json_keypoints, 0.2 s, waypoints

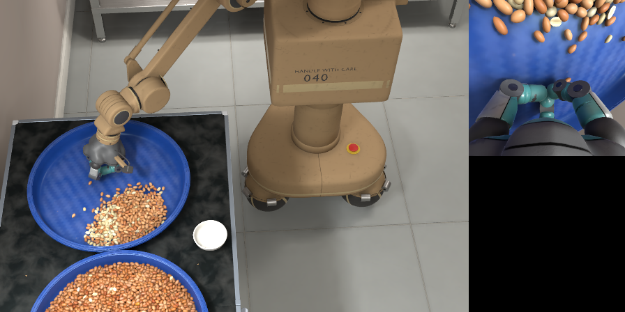R 465 -667 15, 19 -29 -94, 11 -94 31, 2, tips 0 -11 107, 10 6 110, -10 6 109. Camera 1710 -368 1691, -61 3 -80, 5 100 0
{"arm": {"points": [441.6, -632.2, 127.7, 463.4, -656.4, 11.7, 465.7, -677.1, 18.5], "thumb": [0.0, -11.3, 106.7], "index": [10.0, 5.8, 109.8], "middle": [-9.6, 5.5, 109.4]}}

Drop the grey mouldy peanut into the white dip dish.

{"arm": {"points": [441.4, -631.3, 148.2, 463.3, -656.5, 32.5, 465.5, -675.4, 38.7], "thumb": [0.0, -10.3, 105.6], "index": [6.5, 4.0, 106.8], "middle": [-5.5, 3.0, 105.5]}}
